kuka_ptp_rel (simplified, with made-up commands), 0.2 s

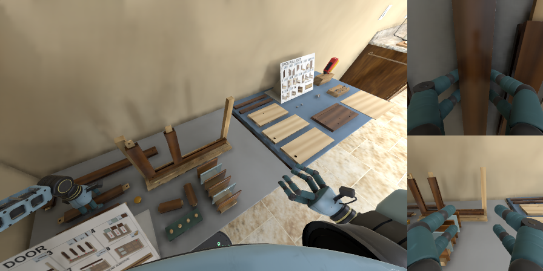R joints -44 119 -56 130 -102 -94 -107, 272 -340 1020, 89 44 -9, 44 -90 -7, 60, tips 19 -38 131, 19 38 131, -19 38 131, -19 -38 131. L joints 28 75 -64 88 75 -55 36, 371 460 780, 0 0 -100, -92 -38 0, 37, tips 19 26 130, 19 -27 131, -19 -27 131, -19 27 131. Torso joints 771. Base. Camera 128 -12 1467, 63 -10 -77, -16 -99 0

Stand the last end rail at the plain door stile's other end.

R: GRIP(60.3)
L: PTP_REL {A1 0.07, A2 3.71, A3 1.30, A4 3.90, A5 2.52, A6 0.60, A7 0.24}
L: GRIP(22.1)
